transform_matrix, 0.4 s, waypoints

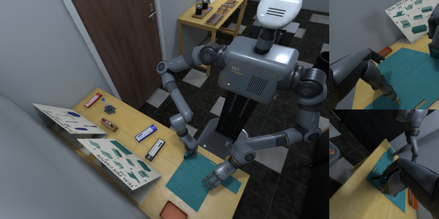R 452 -121 53, 26 -1 -97, 4 100 0, 14, tips 17 33 122, 25 63 124, 6 63 123, -13 40 59. L 518 56 63, 29 -25 -93, -91 22 -34, 96, tips 17 13 122, 29 -106 123, 6 -107 125, -18 -107 121. Base. Camera 791 52 1021, -43 -40 -81, -57 82 -10
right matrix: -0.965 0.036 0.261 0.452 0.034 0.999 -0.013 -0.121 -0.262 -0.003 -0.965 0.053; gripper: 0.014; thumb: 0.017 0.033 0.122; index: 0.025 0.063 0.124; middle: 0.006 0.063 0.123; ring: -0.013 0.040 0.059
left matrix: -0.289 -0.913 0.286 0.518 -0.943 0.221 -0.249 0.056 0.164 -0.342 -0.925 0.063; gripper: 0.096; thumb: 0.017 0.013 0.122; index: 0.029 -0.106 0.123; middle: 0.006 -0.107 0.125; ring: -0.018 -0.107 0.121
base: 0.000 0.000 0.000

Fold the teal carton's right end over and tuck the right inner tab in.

right matrix: -0.965 0.036 0.262 0.431 0.034 0.999 -0.012 -0.135 -0.262 -0.003 -0.965 0.052; gripper: 0.000; thumb: 0.019 0.049 0.117; index: 0.024 0.054 0.121; middle: 0.006 0.055 0.120; ring: -0.013 0.041 0.058
left matrix: -0.499 -0.852 0.157 0.488 -0.857 0.458 -0.237 0.077 0.130 -0.253 -0.959 0.076; index: 0.029 -0.106 0.124
